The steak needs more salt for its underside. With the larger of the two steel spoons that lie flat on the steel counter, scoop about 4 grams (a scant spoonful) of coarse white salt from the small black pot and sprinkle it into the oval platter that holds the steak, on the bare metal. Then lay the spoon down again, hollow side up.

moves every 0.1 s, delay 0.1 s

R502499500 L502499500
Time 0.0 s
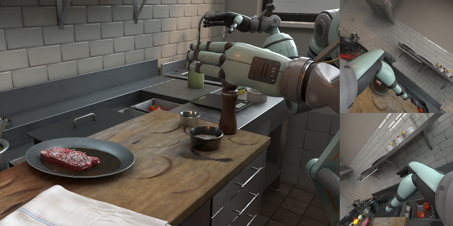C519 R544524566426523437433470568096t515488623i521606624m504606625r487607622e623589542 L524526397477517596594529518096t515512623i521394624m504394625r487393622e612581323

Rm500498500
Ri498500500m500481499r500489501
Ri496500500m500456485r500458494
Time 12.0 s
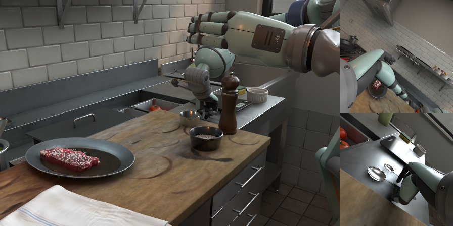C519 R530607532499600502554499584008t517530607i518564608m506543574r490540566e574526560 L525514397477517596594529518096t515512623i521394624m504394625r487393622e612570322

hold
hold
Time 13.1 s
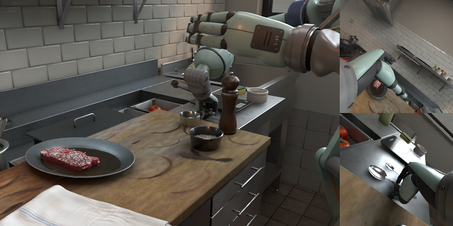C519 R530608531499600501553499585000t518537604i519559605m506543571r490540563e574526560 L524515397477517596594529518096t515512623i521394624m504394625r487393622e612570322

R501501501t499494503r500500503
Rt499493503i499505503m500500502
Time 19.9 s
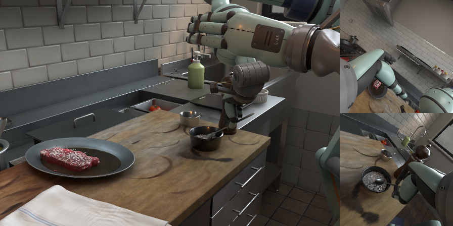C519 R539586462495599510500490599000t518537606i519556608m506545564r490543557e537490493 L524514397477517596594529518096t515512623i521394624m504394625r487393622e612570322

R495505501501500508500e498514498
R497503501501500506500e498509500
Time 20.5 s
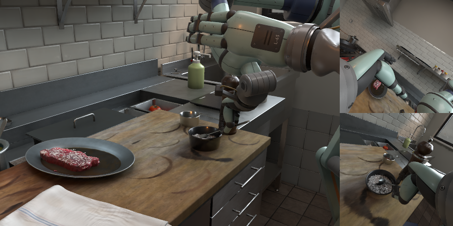C519 R536589462478597512502488599000t518537606i519556608m506545564r490543557e536496492 L524514397477517596594529518096t515512623i521394624m504394625r487393622e613569322

R506499499502500513500e499507488
R506499499502500514500e500507483
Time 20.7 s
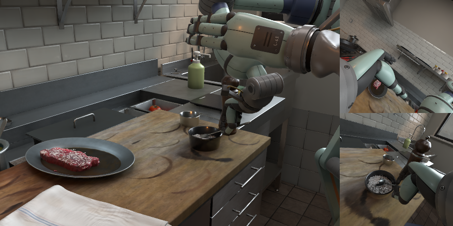C519 R536589462471595513502487599000t518537606i519556608m506545564r490543557e536499491 L524515397477517596594528518096t515512623i521394624m504394625r487393622e612570322

R508501499502500515500
R507501499502500516500
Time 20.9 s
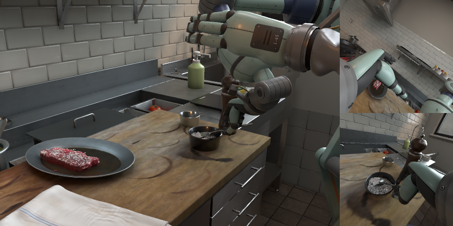C519 R537589462461591514504486599000t518537606i519556608m506545564r490543557e536500487 L524514397477517596594529518096t515512623i521394624m504394625r487393622e612570322

R507500499502500516500
R508500499502500516500e503507475
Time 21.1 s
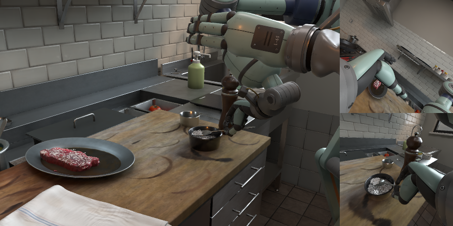C519 R537589462450585516506485599000t518537606i519556608m506545564r490543557e536502482 L524515397477517596594529518096t515512623i521394624m504394625r487393622e612570322

R507500500502500515500e504505475
R506499500502500513500e503508483
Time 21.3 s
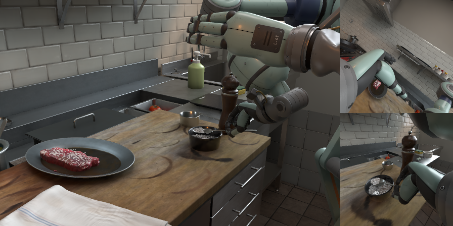C519 R538589462440578517507485599000t518537606i519556608m506545564r490543557e537504477 L524514397477517596594529518096t515512623i521394624m504394625r487393622e612570322

R504500500501500508500
hold
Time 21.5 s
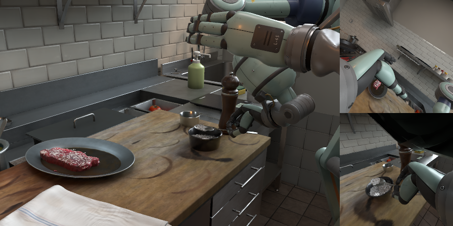C519 R539588462432571518509484598000t518537606i519556608m506545564r490543557e538506472 L524514397477517596594529518096t515512623i521394624m504394625r487393622e612570322

hold
R502499500
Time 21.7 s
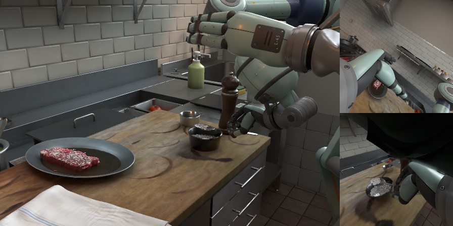C519 R539588462431570518509484598000t518537606i519556608m506545564r490543557e538507471 L524514397477517596594529518096t515512623i521394624m504394625r487393622e612569322

hold
hold
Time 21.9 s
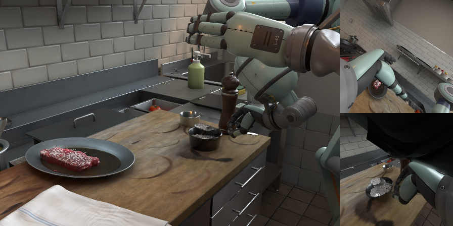C519 R539589462431570518509484598000t518537606i519556608m506545564r490543557e538506471 L524515397477517596594529518096t515512623i521394624m504394625r487393622e612569322

hold
R502499500
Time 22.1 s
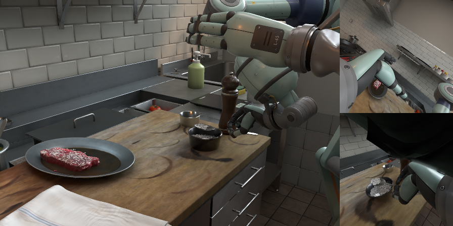C519 R539588462431570518509484598000t518537606i519556608m506545564r490543557e538506471 L524515397477517596594529518096t515512623i521394624m504394625r487393622e612569322

hold
hold
R503496498500502495500
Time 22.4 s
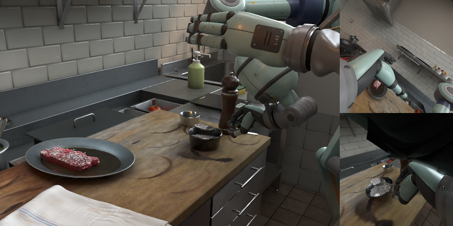C519 R539588462431570518509484598000t518537606i519556608m506545564r490543557e538506471 L524515397477517596594529518096t515512623i521394624m504394625r487393622e612569322

R504493497500504490500
R504492497499505488500
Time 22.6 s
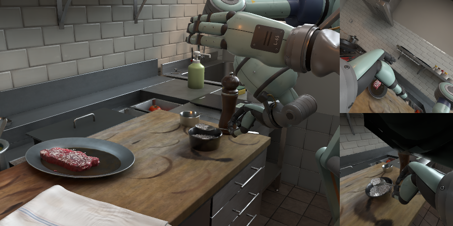C519 R540587461435573519510483598000t518537606i519556608m506545564r490543557e538506472 L524515397477517596594529518096t515512623i521394624m504394625r487393622e612569322

R503493497498505487500
R502493496497505487500
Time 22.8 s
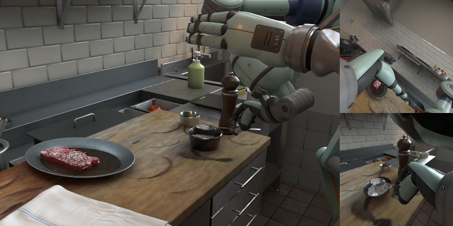C519 R541586460445581521513483598000t518537606i519556608m506545564r490543557e537502476 L524514397477517596594529518096t515512623i521394624m504394625r487393622e612569322

R502492496496505487500
R502491497496505486500
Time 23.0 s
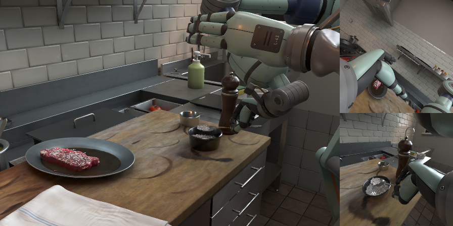C519 R541585460452585521515484598000t518537606i519556608m506545564r490543557e537501478 L524514397477517596594529518096t515512623i521394624m504394625r487393622e612569322

R502492497495505485500
R501492497495505485500
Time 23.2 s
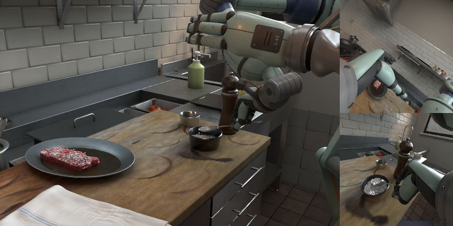C519 R541583459462591520516486598000t518537606i519556608m506545564r490543557e536499483 L524515397477517596594529518096t515512623i521394624m504394625r487393622e612569322

R500492497495505485500
R500492497494505485500
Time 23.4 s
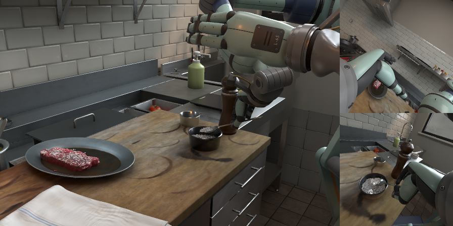C519 R542582458474595517519487597000t518537606i519556608m506545564r490543557e536497487 L524514397477517596594529518096t515512623i521394624m504394625r487393622e612569322

R499492498494505485500e501494517
R498493498494505486500e502490511
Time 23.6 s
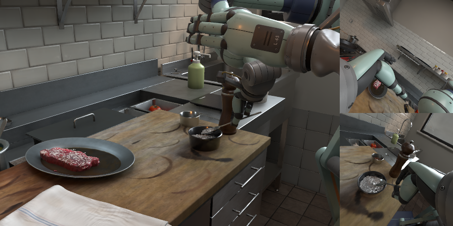C519 R542580457486598514521489597000t518537606i519556608m506545564r490543557e536497492 L524515397477517596594529518096t515512623i521394624m504394625r487393622e612569322

R498493498494505486500e502494509
R498493498494504486500e501502513
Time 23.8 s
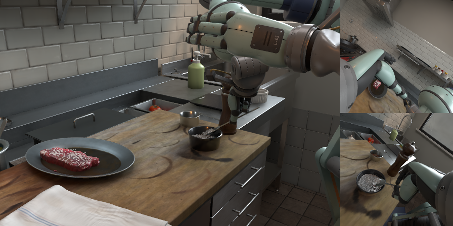C519 R541579457497600509524492597000t518537606i519556608m506545564r490543557e537494495 L524515397477517596594529518096t515512623i521394624m504394625r487393622e612570322

R497494499494504487500
R497495500494505487500
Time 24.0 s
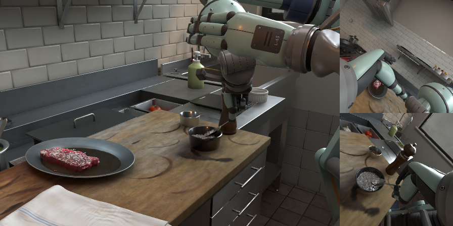C519 R541578456508600505526493596000t518537606i519556608m506545564r490543557e537493498 L524515397477517596594529518096t515512623i521394624m504394625r487393622e612570322

R497497500494505488500
R496498500494505489500
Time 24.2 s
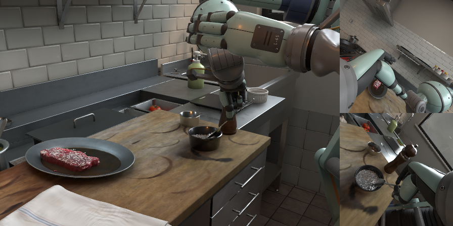C519 R540577456518598500529495596000t518537606i519556608m506545564r490543557e537494501 L524514397477517596594529518096t515512623i521394624m504394625r487393622e612570322

R497500500495504491500
R499504500497502495500
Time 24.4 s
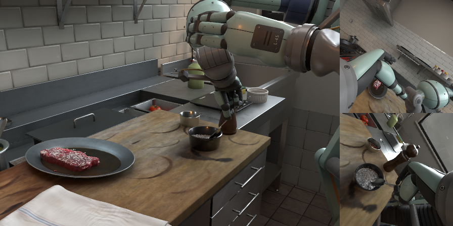C519 R539576456526596495532497595000t518537606i519556608m506545564r490543557e537496504 L524514397477517596594529518096t515512623i521394624m504394625r487393622e612570322

R500508500
R501509500501500503500
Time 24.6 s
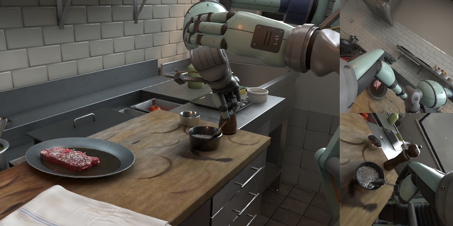C519 R539578456529596493533497594000t518537606i519556608m506545564r490543557e537498506 L524514397477517596594529518096t515512623i521394624m504394625r487393622e612570322

R502508499503500506500
R504507499505500509500
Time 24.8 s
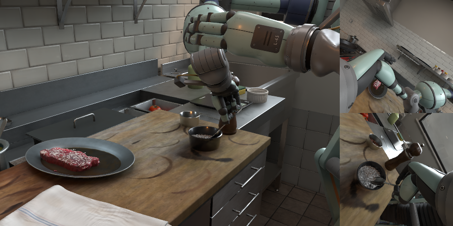C519 R539580456526596494533497594000t518537606i519556608m506545564r490543557e537499505 L524515397477517596594529518096t515512623i521394624m504394625r487393622e612570322

R505508499507500512500
R503508499508500513500
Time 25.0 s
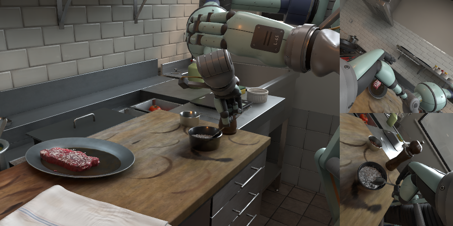C519 R539582456519598498533495594000t518537606i519556608m506545564r490543557e537499503 L524515397477517596594529518096t515512623i521394624m504394625r487393622e612570322

R501508500507500513500
R498508502507500512500
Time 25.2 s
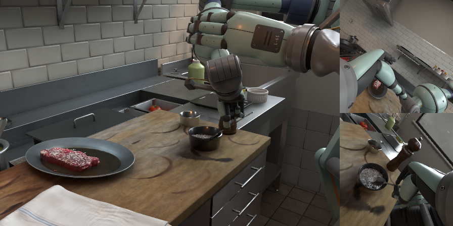C519 R539584456509600504534493594000t518537606i519556608m506545564r490543557e537498499 L524514397477517596594529518096t515512623i521394624m504394625r487393622e612570322

R495508504507500511500t499504498
R494507505506500511500
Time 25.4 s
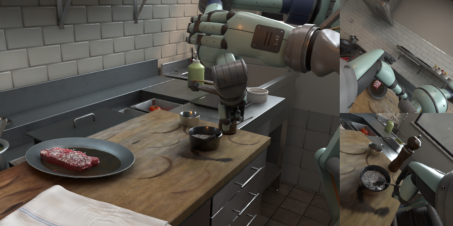C519 R538586456500600509535491593000t518537606i519556608m506545564r490543557e536498496 L524515397477517596594529518096t515512623i521394624m504394625r487393622e612570322

R495506505505500510500e499508490
R496505504504500507500e499509493
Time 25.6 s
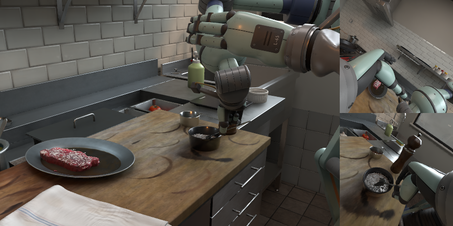C519 R535587458492599513535490593000t517537606i519556608m506545564r490543557e536499493 L524515397477517596594529518096t515512623i521394624m504394625r487393622e612570322

R497503503503500504500e499508495
R500500501502500504500
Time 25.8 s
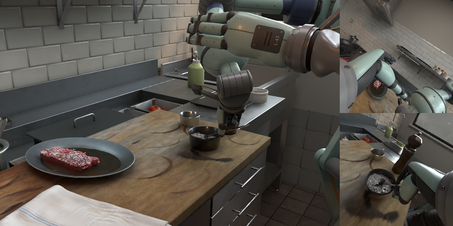C519 R534589459488598516536489593000t517537606i519556608m506545564r490543557e536500492 L524515397477517596594529518096t515512623i521394624m504394625r487393622e612570322

R503500499503500506500
R505500498505500508500
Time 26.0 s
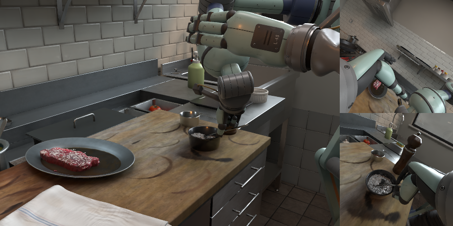C519 R534589459483597519537488592000t517537606i519556608m506545564r490543557e536500490 L524514397477517596594529518096t515512623i521394624m504394625r487393622e612570322

R505499498506500510500
R505499497506500511500
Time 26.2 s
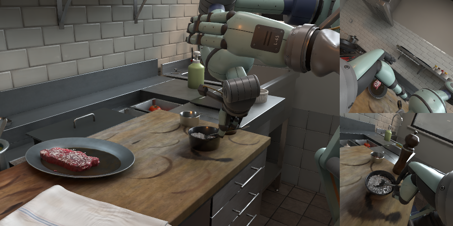C519 R534589458478595522537487592000t517537606i519556608m506545564r490543557e536500488 L524515397477517596594529518096t515512623i521394624m504394625r487393622e612570322

R506499497507500512500
R506500498508500513500
